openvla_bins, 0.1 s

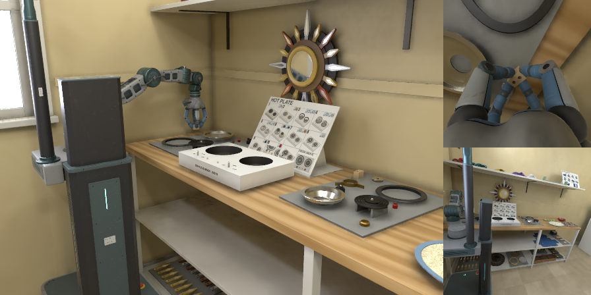R -144 -126 2227, 1 97 25, -22 -24 94, 17, tips 0 -19 154, 24 0 157, 0 17 154, -23 0 157. Base. Camera 505, -2 -97 -25

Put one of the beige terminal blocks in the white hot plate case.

131 115 112 128 135 130 3 128 128 128 128 128 128 128 128 128 128 128 128 128 128 128
